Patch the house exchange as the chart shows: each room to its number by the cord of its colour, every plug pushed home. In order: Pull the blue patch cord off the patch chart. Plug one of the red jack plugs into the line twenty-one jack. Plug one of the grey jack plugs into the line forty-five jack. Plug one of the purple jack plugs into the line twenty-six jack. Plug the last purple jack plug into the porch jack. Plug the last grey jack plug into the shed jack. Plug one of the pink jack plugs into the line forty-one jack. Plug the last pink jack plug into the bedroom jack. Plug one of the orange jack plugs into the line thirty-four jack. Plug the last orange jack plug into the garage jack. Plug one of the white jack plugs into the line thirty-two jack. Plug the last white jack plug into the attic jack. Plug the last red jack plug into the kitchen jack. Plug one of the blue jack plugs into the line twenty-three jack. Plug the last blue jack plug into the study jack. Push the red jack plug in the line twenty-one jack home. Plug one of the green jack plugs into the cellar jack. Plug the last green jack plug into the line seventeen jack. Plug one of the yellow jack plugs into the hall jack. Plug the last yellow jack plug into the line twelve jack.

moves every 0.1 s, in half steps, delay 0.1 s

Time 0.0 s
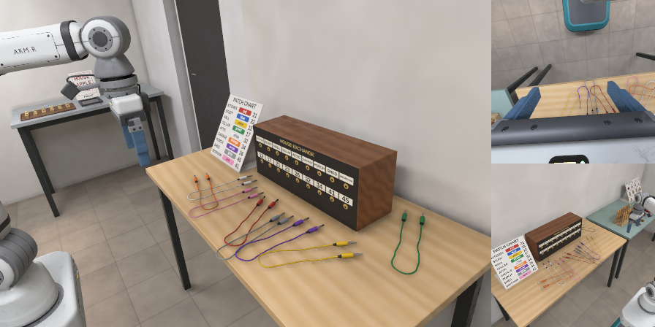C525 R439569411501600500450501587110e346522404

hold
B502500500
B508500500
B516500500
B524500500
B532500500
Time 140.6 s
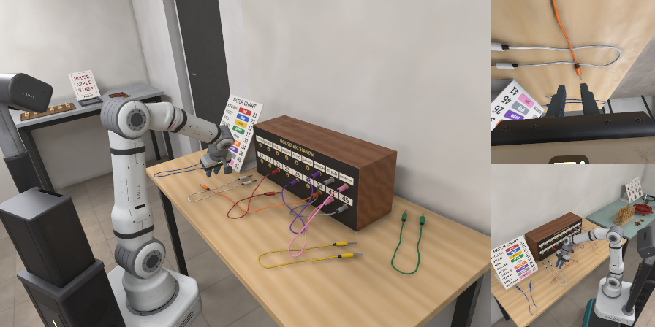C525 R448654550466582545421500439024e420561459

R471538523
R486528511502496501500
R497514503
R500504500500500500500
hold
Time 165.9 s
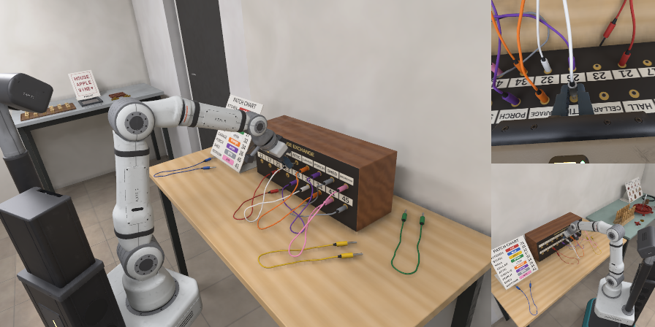C525 R527637519548582532445500584013e424561452

R527500518
R527498518
R529498520
hold
hold
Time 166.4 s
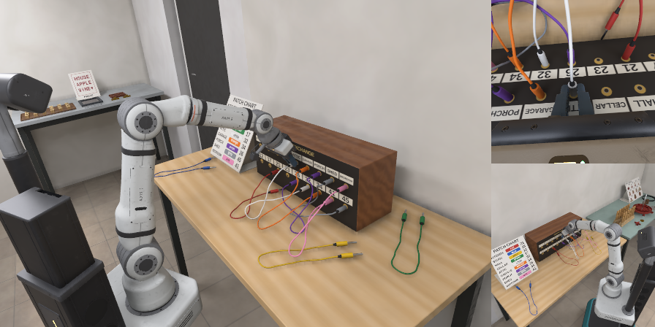C525 R530637522547583531445500584013e428562455

R508498506
R500498502
hold
hold
hold
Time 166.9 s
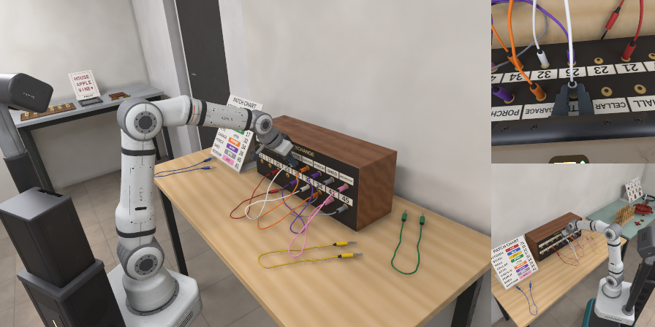C525 R530637522548582531445500584013e427562455

hold
R500498502502500500511
hold
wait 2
R493492496
R483480490
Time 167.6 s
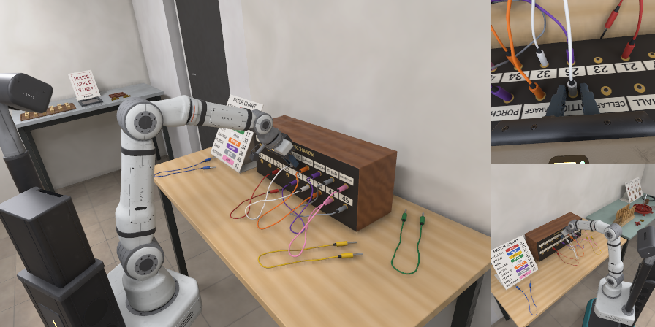C525 R530637522548582532445499584024e427561454

R471466480
R461456474
R445456474
R427462480500502498500
R419484499501506496500
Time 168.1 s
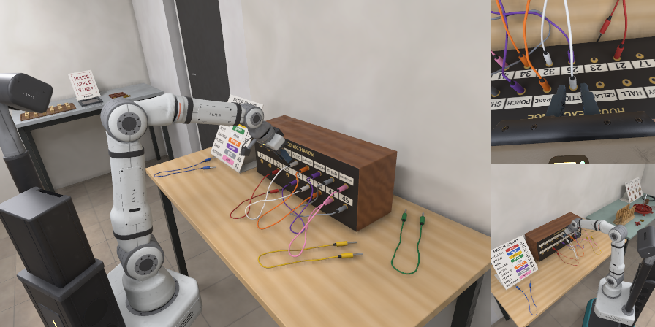C525 R520627517548582532445499584024e414559446

R424514526504510493500
R436544544504512493500
R447564545504510493500
R463580535503508493500
R482594521
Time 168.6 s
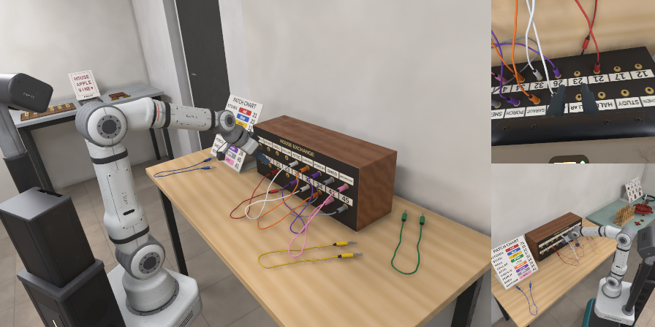C525 R504633523555578531452500588024e408559443

R496598511502502500500
R505592505502500500500
R505576503
R502556501
R500532500
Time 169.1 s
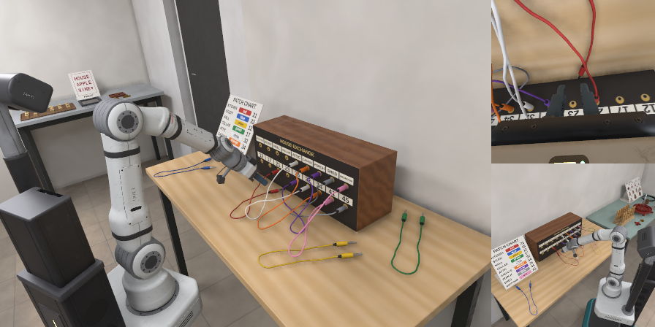C525 R502658527557576531453500588024e417560452

R500514500
hold
hold
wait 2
R507506496501494498500
R513514493501490496500
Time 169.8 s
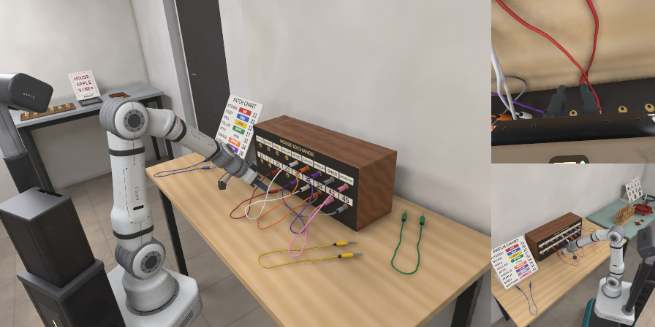C525 R502661527557576531453499588024e418560453

R521528503501492496500
R527536518501496496500
R525532535
R516518543
R511510545
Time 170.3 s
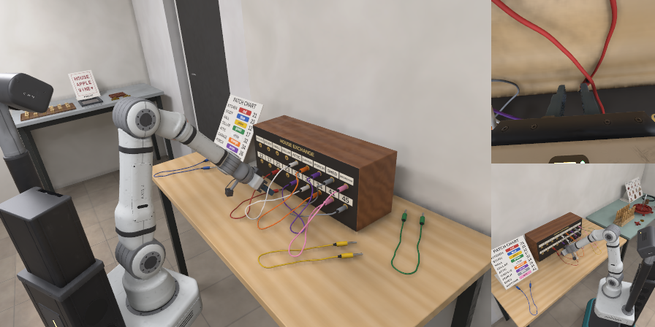C525 R507668530557575534448500585024e425562459

R509512539
R513514528
R514516515
R512514505
hold
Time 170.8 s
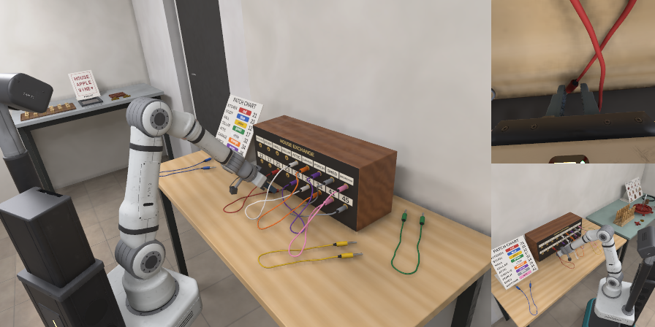C525 R510672538557575534448500586024e431565467

R502500500
hold
R500500500500500498476
hold
hold
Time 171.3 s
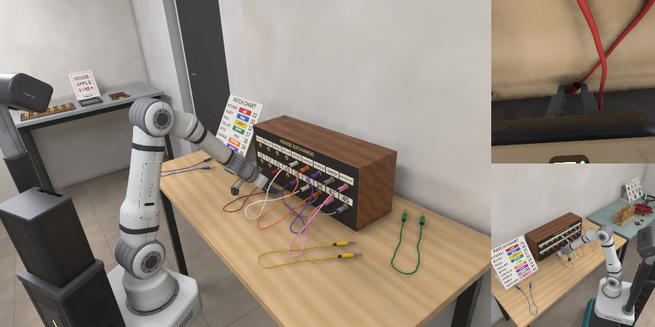C525 R511673538557574534448500585024e431565467

hold
hold
R503502503
hold
hold
R493500496502498501500
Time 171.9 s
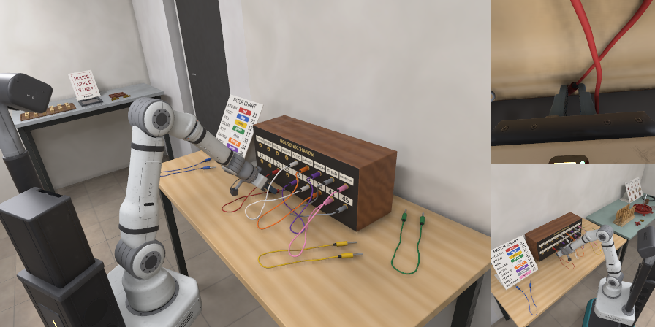C525 R510672538558574534449501586017e431565467

R483496490
R478494485500496502500
R480496484
R487496487
hold
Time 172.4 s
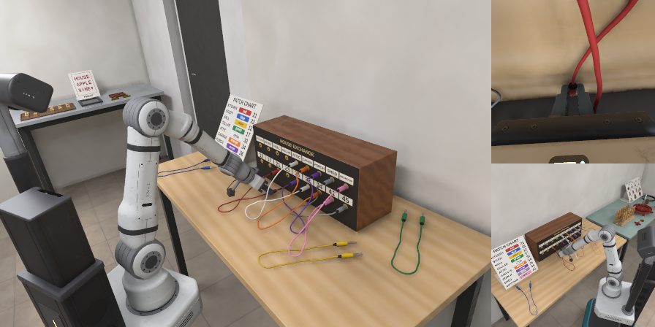C525 R506671535557574536447500585013e427563463

hold
hold
R491488488499502502500
R483476473
R475460463497502505500
